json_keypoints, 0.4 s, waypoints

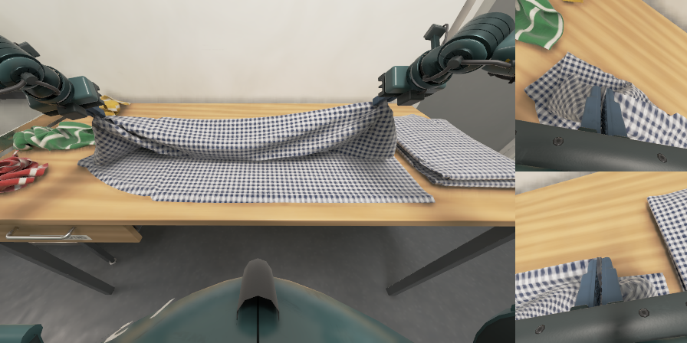R 600 -332 1010, 72 1 -69, 1 -100 0, 5. L 572 434 986, 67 20 -71, 37 -93 9, 4. Base. Head 0 43. Camera 113 0 1201, 73 0 -68, 0 -100 0
{"right": {"points": [513.2, -332.8, 1092.9, 599.6, -319.7, 1009.7, 599.7, -344.3, 1009.6]}, "left": {"points": [491.2, 410.1, 1071.4, 576.4, 422.6, 986.9, 567.7, 444.6, 984.7]}, "base": [0.0, 0.0, 0.000], "head": [0.001, 0.752]}

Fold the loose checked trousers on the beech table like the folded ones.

{"right": {"points": [512.3, -332.7, 1093.9, 598.8, -321.2, 1010.7, 598.9, -343.0, 1010.7]}, "left": {"points": [490.3, 410.3, 1071.9, 575.1, 423.9, 987.5, 567.3, 443.7, 985.5]}}
